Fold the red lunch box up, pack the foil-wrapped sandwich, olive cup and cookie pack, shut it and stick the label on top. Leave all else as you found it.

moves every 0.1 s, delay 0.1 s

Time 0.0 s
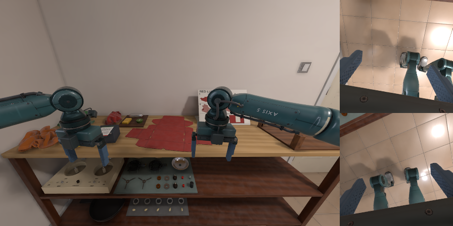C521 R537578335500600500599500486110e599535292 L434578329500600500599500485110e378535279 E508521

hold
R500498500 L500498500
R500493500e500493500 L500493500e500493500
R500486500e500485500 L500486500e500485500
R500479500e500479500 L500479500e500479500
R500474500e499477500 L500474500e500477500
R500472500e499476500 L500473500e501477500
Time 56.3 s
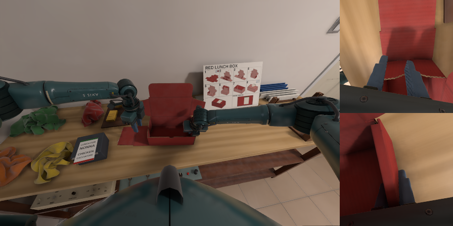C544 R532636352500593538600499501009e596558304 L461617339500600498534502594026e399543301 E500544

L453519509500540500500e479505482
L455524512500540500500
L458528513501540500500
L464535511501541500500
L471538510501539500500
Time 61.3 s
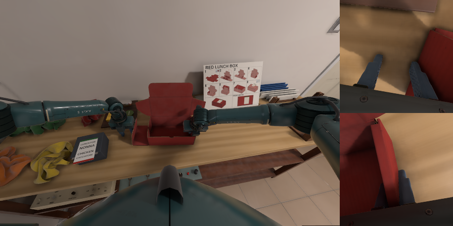C544 R532636351500593538600499501009e597557303 L444640346504600500600496502047e394554297 E500544

L511483501500500487500
L515481502500500483500
L521479502501501481500
L526479502501501480500
L532481502501500480500
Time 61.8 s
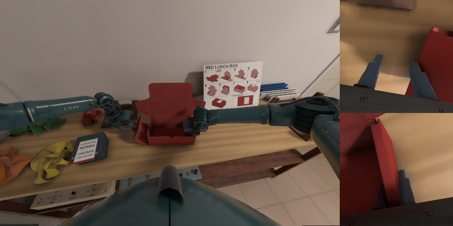C544 R532636352500593538600499501009e597557304 L449630346528596501596472502046e389553291 E500544

L533484503500500482500
L528483503500500487500
L523483503500500492500
L525488502
L530495503e513495514
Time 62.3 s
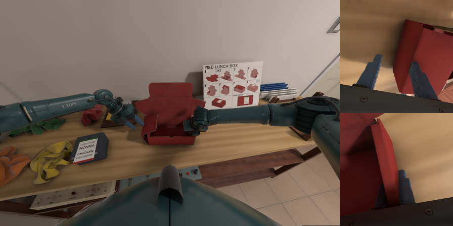C544 R532636352500593538600500501009e597557303 L463620346550587501587450502048e388555290 E500544

L531503503500500501500e516497516
L528507503500500502504
L523511502500500505500
L518513502499500509500
L512514501499500515500
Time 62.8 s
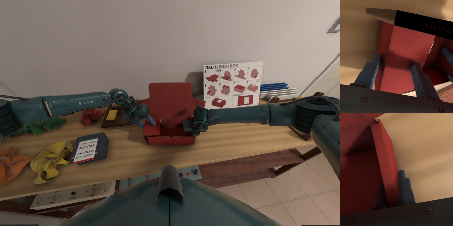C544 R532636352500593538600499501009e597557303 L478622347545589501589455501052e396554298 E500544

L506514502499499520492
L501515502499499523500
L497515502499500522478
L495514501499500519500
L494515501501500515490
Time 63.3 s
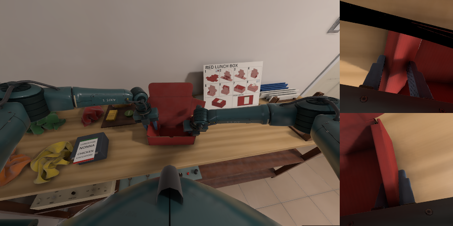C544 R532636352500593538600499501009e597557304 L478628347511599500599489502033e411549308 E500544

L494515503507500509487
L492514505514500504490
L493514506518500500490
L493513506519499500490
L494512505517499501500
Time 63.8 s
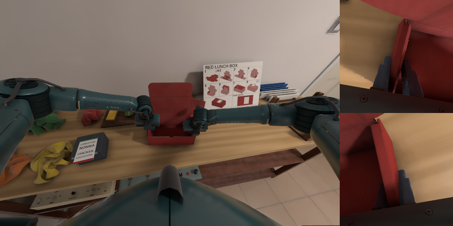C544 R532636352500593538600499501009e596557304 L476633348500598521600500502016e414548309 E500544

L497511505514500501500e498502499
L497510504508500500500
L498507503503500500500
hold
hold
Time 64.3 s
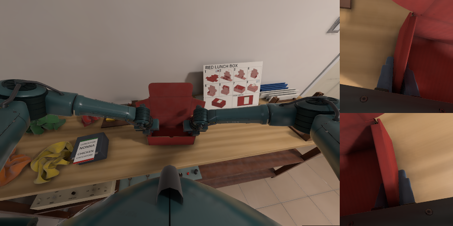C544 R532636352500593538600499501009e596558304 L476635349500593538600500502012e412548308 E500544

L498505502
L498506502500500500497
L498509502
L498512501
L498515501499499500497
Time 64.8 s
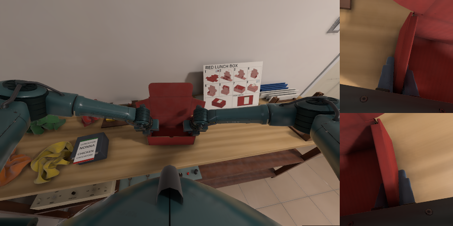C544 R532636352500593538600499501009e596558304 L476635349500592539600500501010e412548308 E500544

L498516501
L498518500
L498520500
L498522500
L498523500
